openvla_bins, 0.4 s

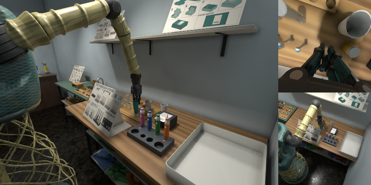R -19 88 1117, 3 94 33, 71 21 -67, 11. Base. Camera 1335, -2 -95 -32

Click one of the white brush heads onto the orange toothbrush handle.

167 108 70 128 128 128 0 128 128 128
